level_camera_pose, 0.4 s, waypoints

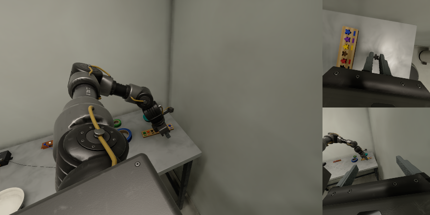R 357 229 39, -23 20 95, 96 -9 26, 110. L 34 618 571, 37 92 13, 35 0 -94, 17. Camera 675, 0 60 80, 100 0 0
R589557260477520595596491526110 L509655393537592513535500406017

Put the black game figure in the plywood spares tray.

L494656405531592525563500422015
